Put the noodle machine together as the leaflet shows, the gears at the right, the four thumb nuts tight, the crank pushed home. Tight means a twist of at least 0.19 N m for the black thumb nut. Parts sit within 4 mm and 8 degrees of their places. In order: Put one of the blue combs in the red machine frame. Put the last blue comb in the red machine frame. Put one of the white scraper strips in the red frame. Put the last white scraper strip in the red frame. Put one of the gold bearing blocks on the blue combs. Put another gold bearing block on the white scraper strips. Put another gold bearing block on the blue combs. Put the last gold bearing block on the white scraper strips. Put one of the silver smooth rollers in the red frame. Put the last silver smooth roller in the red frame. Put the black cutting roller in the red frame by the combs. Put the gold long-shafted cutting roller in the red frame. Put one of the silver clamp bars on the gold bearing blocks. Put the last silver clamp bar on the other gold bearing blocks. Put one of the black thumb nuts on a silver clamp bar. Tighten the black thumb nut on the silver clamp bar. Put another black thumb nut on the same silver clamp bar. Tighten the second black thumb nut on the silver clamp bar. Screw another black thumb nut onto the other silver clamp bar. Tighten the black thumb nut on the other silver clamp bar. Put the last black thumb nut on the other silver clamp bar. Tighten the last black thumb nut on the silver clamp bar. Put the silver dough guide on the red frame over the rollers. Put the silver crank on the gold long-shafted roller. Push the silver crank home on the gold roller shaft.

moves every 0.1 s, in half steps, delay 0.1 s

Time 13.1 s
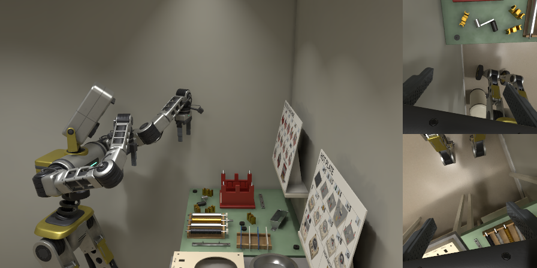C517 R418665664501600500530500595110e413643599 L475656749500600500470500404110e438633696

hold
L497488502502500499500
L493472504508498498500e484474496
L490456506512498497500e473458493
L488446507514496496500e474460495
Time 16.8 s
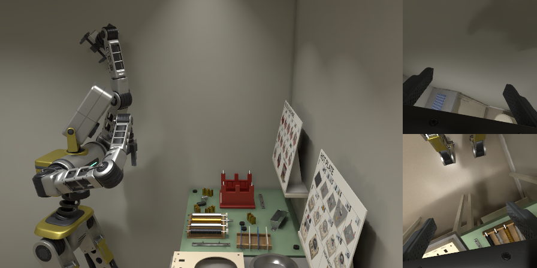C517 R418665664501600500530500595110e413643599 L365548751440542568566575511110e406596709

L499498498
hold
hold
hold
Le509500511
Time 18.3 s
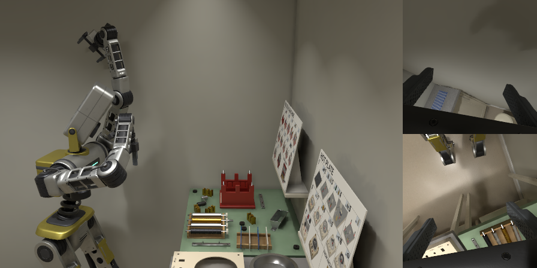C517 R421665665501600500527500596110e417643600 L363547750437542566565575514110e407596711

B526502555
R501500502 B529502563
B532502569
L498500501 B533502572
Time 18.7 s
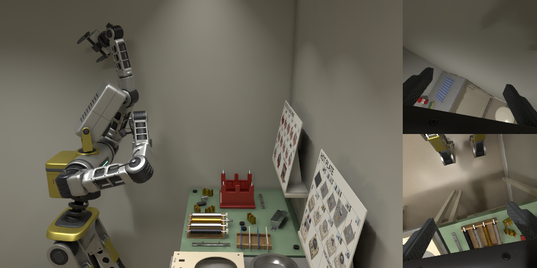C517 R434665676501600500509500600110e440643610 L363547749426542553561575526110e412596718

R501500502 B533502572
B531502569
B529502563
B525501554
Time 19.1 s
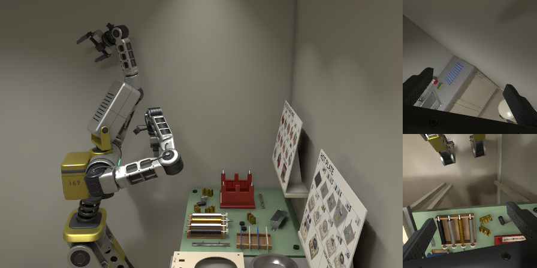C517 R448665692501600500487500599110e468643629 L362547748416542536554575539110e417596728

B520501544
R499500498 L499500498 B514501532
B508500518
R499500498 B503500508
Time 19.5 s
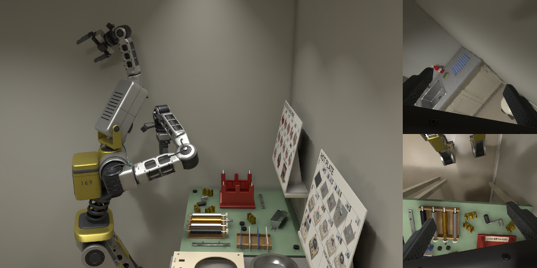C517 R453665702501600500475500597110e483643644 L361547747413542525549575545110e419596735

R500500496 L501500497 B502500511
B504500524
B508500539
L501500502 B511500552
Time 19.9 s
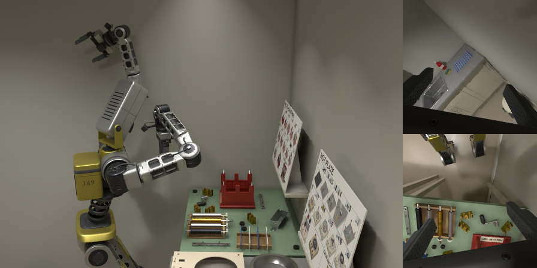C517 R453665705501600500470500595110e486643648 L359547745411542520546575548110e418596737

R499500503 B513501561
B514501567
L498500501 B514501570
B514501570
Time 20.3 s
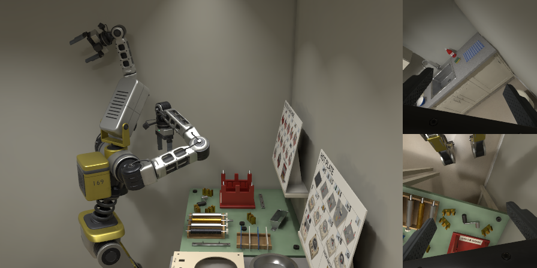C517 R453665720501600500452500588110e495643669 L353547741409542503536575556110e412596743

B513501566
B511500558
B509500548
B507500536
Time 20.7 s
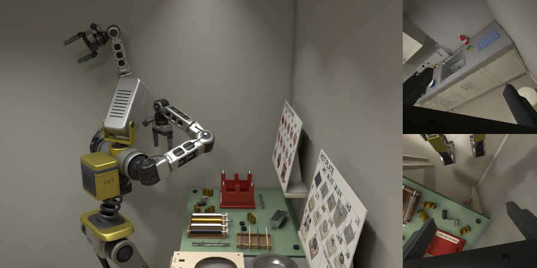C517 R449665734501600500436500577110e500643693 L347547735410542485525575562110e404596749

R502500499 B505500522
B502500509
L502500499
hold
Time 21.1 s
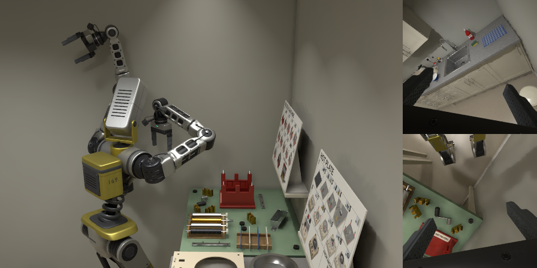C517 R448665738501600500431500573110e501643702 L345547733411542480521575563110e401596751

hold
hold
hold
R498508501e501492495
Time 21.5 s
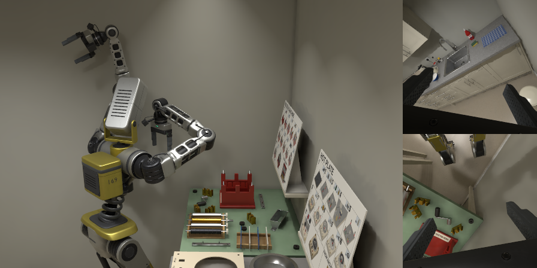C517 R448665738501600501432500573110e501643702 L345547733411542480521575563110e401596751

R498524501e507484484
R497538499e512480477
R499542498e512478474
R502532499e509478476
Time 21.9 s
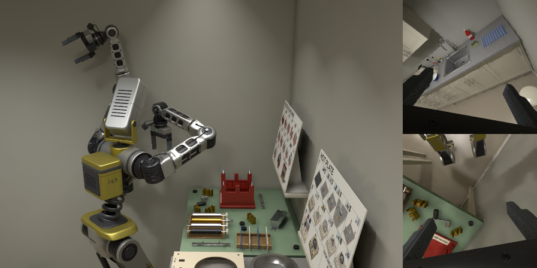C517 R447672738501600500431500573110e503640699 L345547733411542480521575563110e401596751

R502516499e505486485
R500504500
hold
hold
R511504491500506500500e509492483
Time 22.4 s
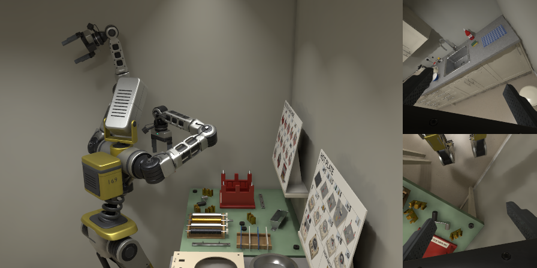C517 R447675738501600501431500573110e504637696 L345547733411542480521575563110e401596751

R524508481500514500494e517482462
R544514461500526500500e532492441
R563522446500538500492e546510421
R581528432500548500500e551522399
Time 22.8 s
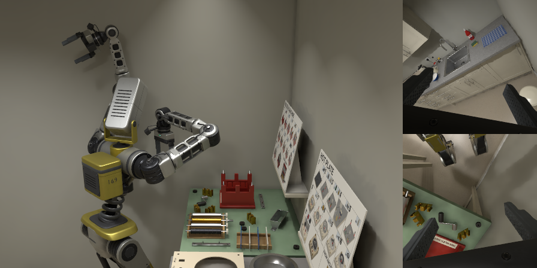C517 R453677733501600501440500580104e508635688 L345547733411542480521575563110e401596751

R591530426500554500494e549528379
R595532421498558501500
R594532420498558501494
R595532421499556498500
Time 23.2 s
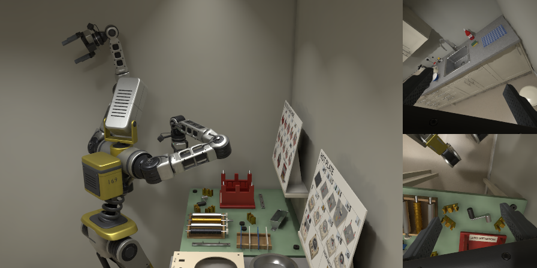C517 R472683717500600501477499597091e518641662 L345547733411542480521575563110e401596751

R595530421499556498494
R593530422497556499500
R595532421497556499494
R595532421500558500500
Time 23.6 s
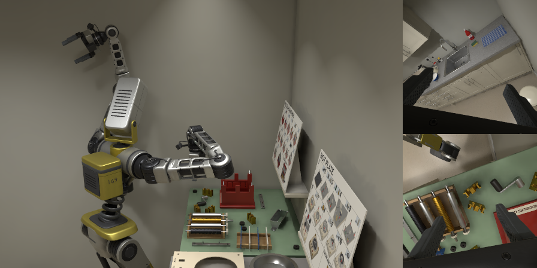C517 R493690699500600500520500598079e517651633 L345547733411542480521575563110e401596751

R595532421499558498493
R598532422499556498500
R598530422499556498494
R597530420499556498500
